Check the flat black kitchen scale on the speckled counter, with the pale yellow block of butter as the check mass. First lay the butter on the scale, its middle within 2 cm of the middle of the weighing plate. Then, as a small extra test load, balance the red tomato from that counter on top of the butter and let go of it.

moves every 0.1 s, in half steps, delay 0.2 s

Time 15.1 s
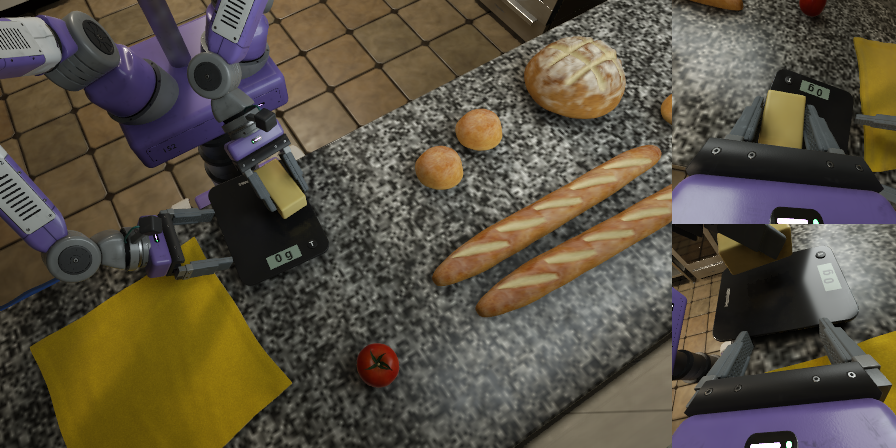C565 R443680326575557534541500409094e372593351 L475668339542568440418500442056e486583422

hold
R505500504 L500498500
R511500506
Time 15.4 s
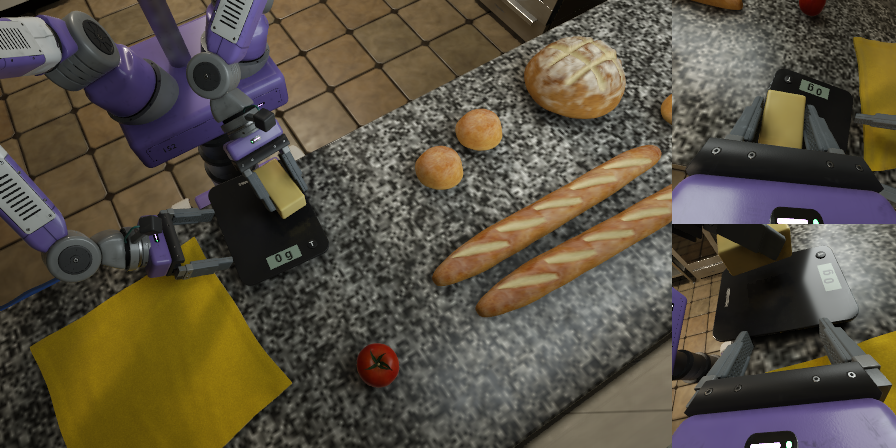C565 R443680326575557534541500409094e372593351 L475668339542568440418500442056e486583422

R517500506500496500500
R522500504500492500500
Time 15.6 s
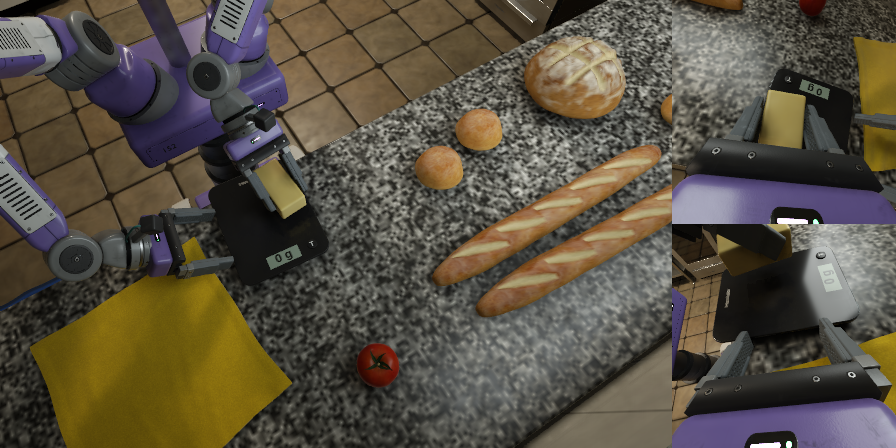C565 R444680327575557534541500409094e372593351 L475668339542568440418500442056e486583422

R528500506500488500500
R535502508500486500500
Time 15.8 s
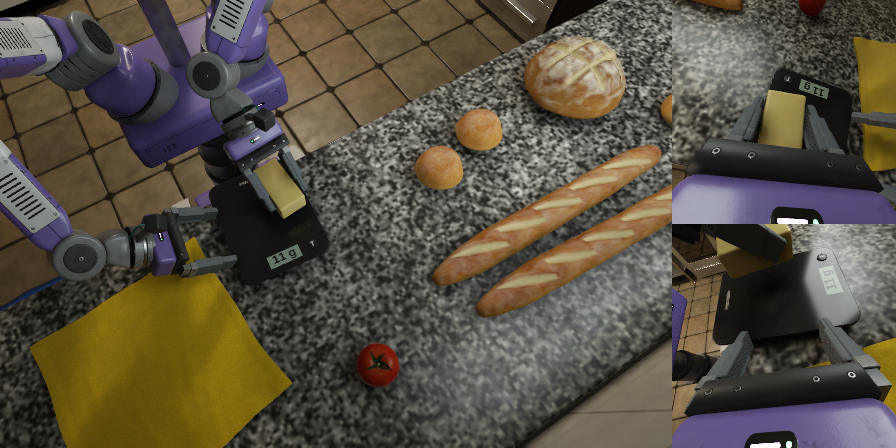C565 R446679327573558536545500410094e373593351 L475668339542568440418500442056e486583422

R541504510500484500500
R539506510502484501500
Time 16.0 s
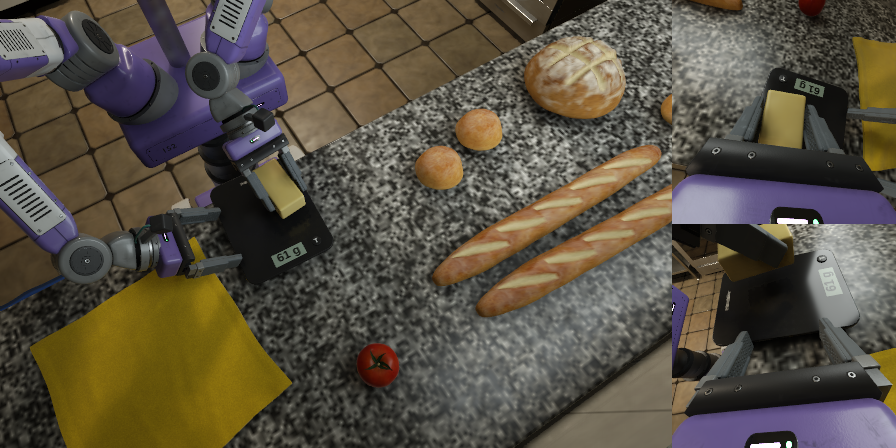C565 R449679327572557539548499412094e376594350 L475668339542568440418500442056e486583422

R539506510502486501500
R535506510502488501500
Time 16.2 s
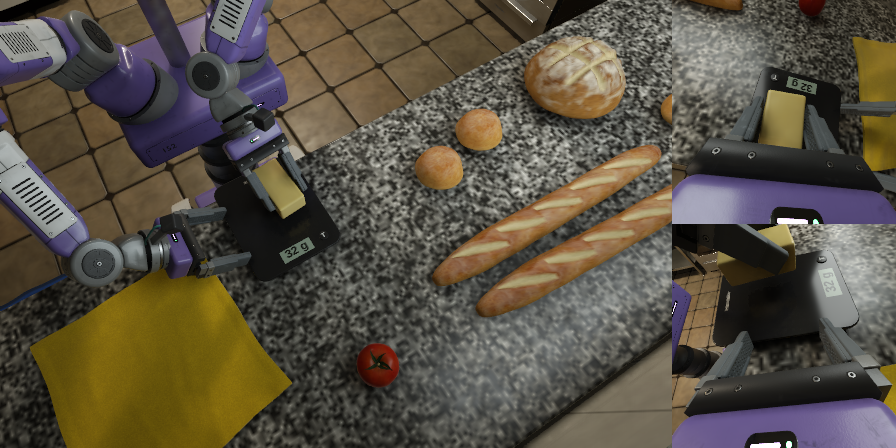C565 R453679328569557544554500416094e379596349 L475668339542568440418500442056e486583422

R523506508
R511506506
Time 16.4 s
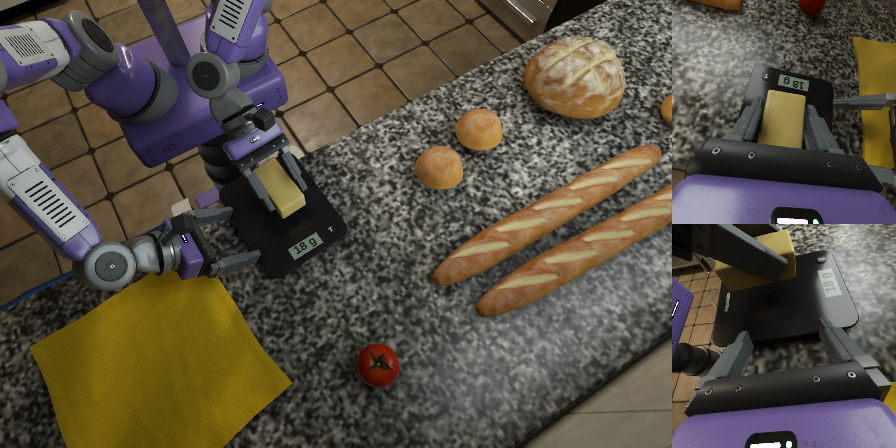C565 R455679328568558546556499417094e381597348 L475668339542568440418500442056e486583422

hold
hold
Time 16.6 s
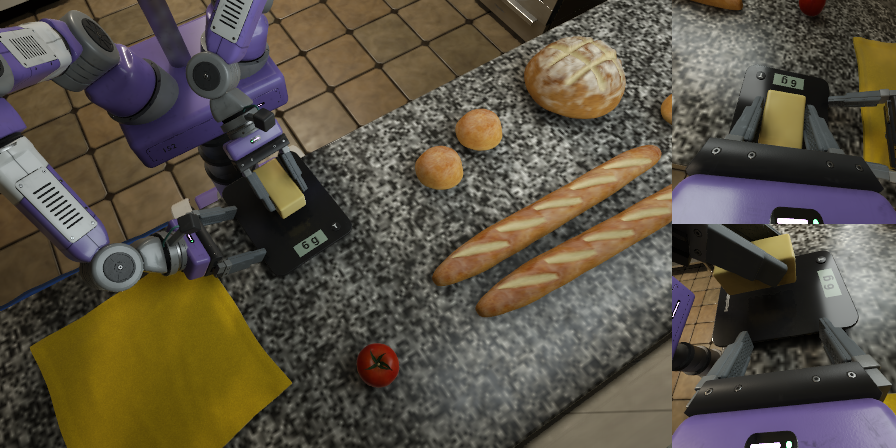C565 R456679328568557546557499418094e382598347 L475668339542568440418500442056e486583422

R491496497 L498512499
R475482487 L494524498
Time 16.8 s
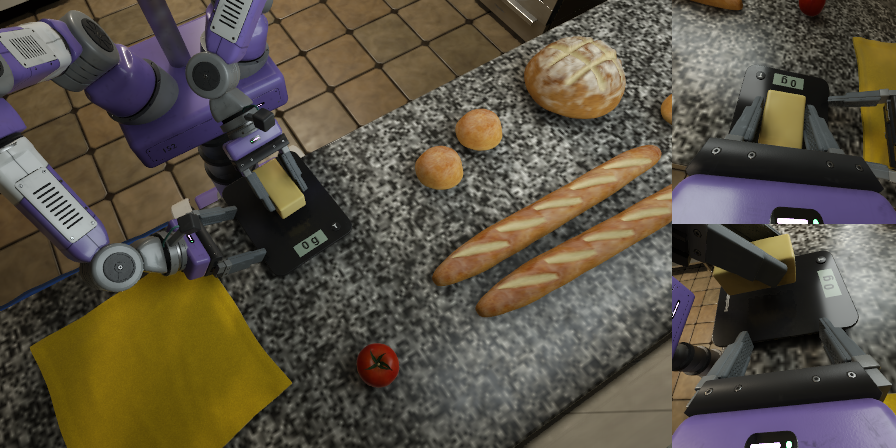C565 R456679328568557546557500418094e382598347 L475668339542568440418500442056e486583422

R453460477 L494528498
R434442477 L494522498
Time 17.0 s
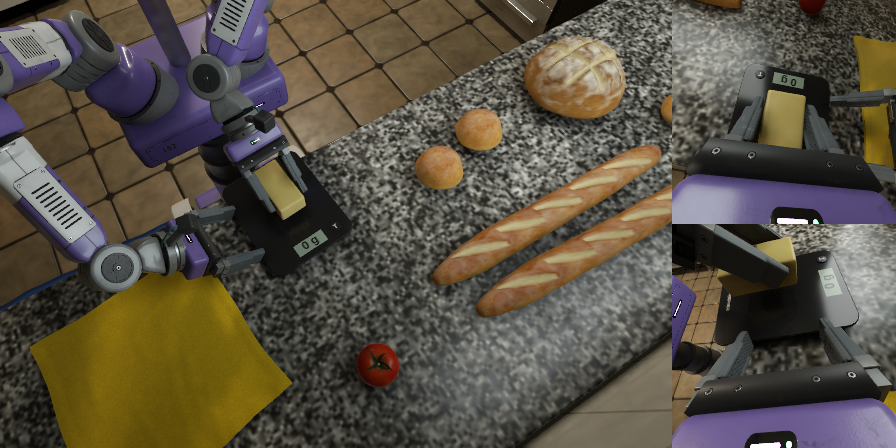C565 R454677327567557547557500418094e380597348 L475671339542568440418500442056e486584420

R430432482 L497518501
R434432487500498500500 L499514502500500500538
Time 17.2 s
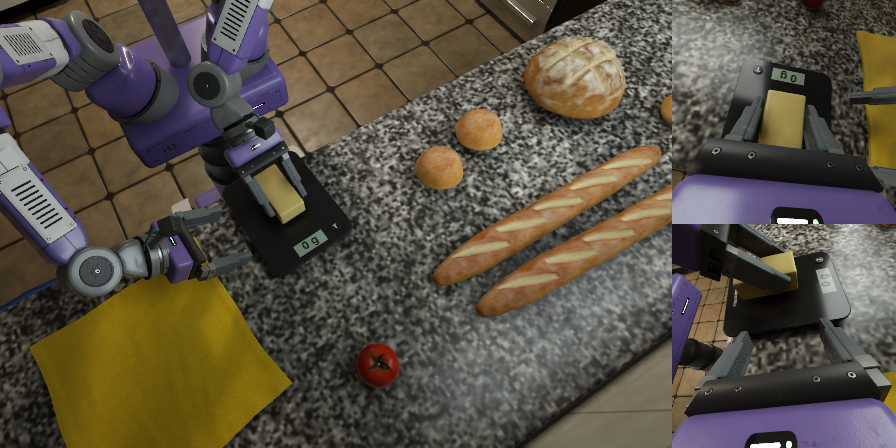C565 R445669324567557546557500418094e376594350 L474674338542568440418500442056e486586418

R448446492
R463462497
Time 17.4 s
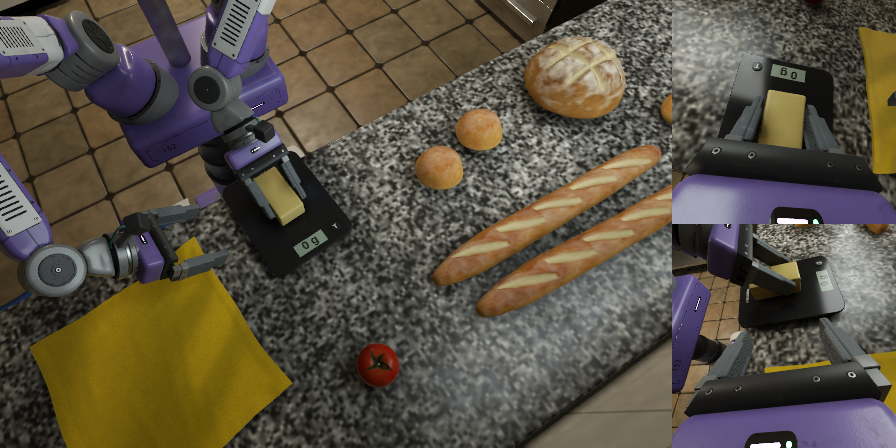C565 R438662323567557547557500418094e372591353 L474675338542567440418500442056e487586417

R481480500
hold
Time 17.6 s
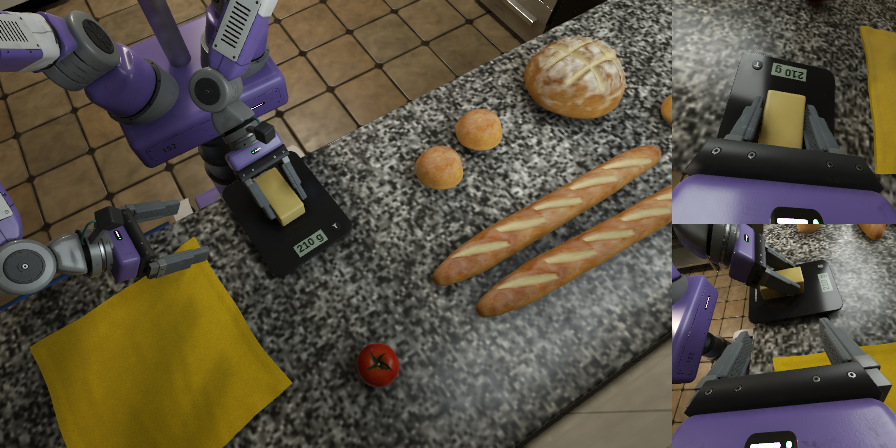C565 R435659322567557547557500418094e370589355 L474675338542568440418500442066e487586416

hold
hold
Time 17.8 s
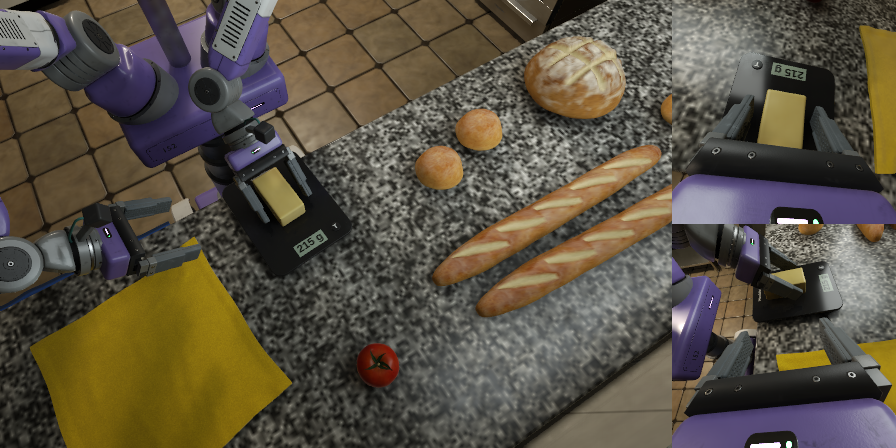C565 R434658322567557547557500418094e370589355 L474675338542568440418500442094e487586416

hold
L499480502
